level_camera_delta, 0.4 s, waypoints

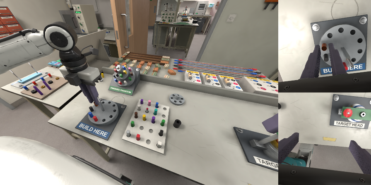R 340 180 68, 0 100 0, 93 0 -36, 128. L -206 319 287, 0 100 0, 95 0 -31, 21. Base. Head 21 43. Camera 382, 0 68 73, 100 0 0

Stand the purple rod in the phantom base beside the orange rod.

R500500500 L561469492500500500506 B500500500
